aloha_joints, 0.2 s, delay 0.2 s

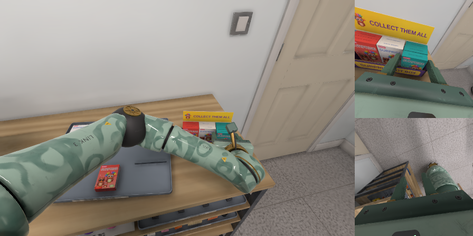R joints 84 65 -79 107 -132 109 70, 461 -340 97, 1 0 -100, -89 -45 0, 39. L joints 80 5 -104 87 50 -119 151, 591 27 69, 87 28 -40, 31 -95 0, 68. Torso joints 313. Base. Head 22 41. Camera 154 31 507, 70 28 -66, 37 -93 0
[1.403, 0.084, -1.822, 1.518, 0.868, -2.082, 2.638, 0.62, 1.462, 1.127, -1.375, 1.873, -2.301, 1.909, 1.226, 0.35, 0.313, 0.000, 0.000, 0.000, 0.384, 0.716]

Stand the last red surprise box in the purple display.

[1.386, 0.092, -1.772, 1.588, 0.921, -2.187, 2.665, 0.62, 1.462, 1.128, -1.375, 1.873, -2.301, 1.909, 1.226, 0.35, 0.313, 0.000, 0.000, 0.000, 0.384, 0.716]
